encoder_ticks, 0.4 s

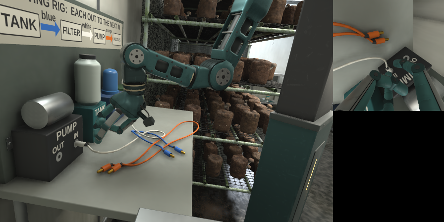R joints -68 14 92 -1 -110 -2, 247 426 83, 20 55 -81, 27 76 59, 32, tips 0 30 106, 19 11 153, -19 11 153. Torso joints 811. Base. Camera -246 669 333, 68 -67 -28, -68 -73 9
1270,2210,3092,2042,797,2025,32,0,30,106,19,11,153,-19,11,153,811,0,0,2048

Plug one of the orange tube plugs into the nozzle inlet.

1303,2184,3084,2034,858,1725,32,0,29,106,18,11,153,-19,12,152,811,0,0,2048
